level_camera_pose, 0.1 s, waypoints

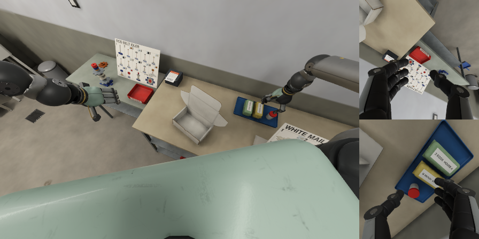R 570 622 423, 10 99 6, -32 -2 95, 65, tips 0 -42 145, 23 41 147, 0 41 147, -23 41 146. L -332 456 346, 9 84 53, -96 22 -19, 44, tips 0 32 145, 23 -31 147, 0 -30 146, -23 -30 146. Base. Head -11 62. Camera 769, 0 88 47, 100 0 0
R642656356510599506468498595065t500500500i500500500m500500500r500500500 L417614337509584553404522481044t500500500i500500500m500500500r500500500 B500500500 E500500

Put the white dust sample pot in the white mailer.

R661661357517599503482500598065 L417614337509585553404522481045i500499500 E498498
